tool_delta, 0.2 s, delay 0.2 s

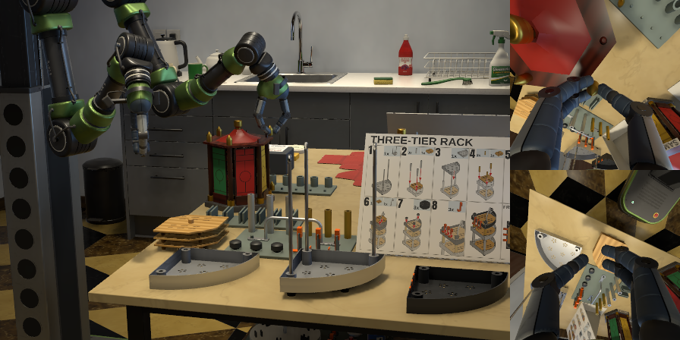R -273 376 1881, 0 100 0, -22 0 98, 19, tips 0 -18 145, 12 18 147, -12 17 146. L 37 409 2286, -6 100 -1, 97 6 25, 5, tips 0 11 145, 12 -11 146, -12 -12 146. Base. Camera 639, -1 22 97, 100 2 0

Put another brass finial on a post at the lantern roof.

R500500500500500500501t500500500i500500500m500500500 L490464500501500504495t500492497i500506498m500507497 B500500500
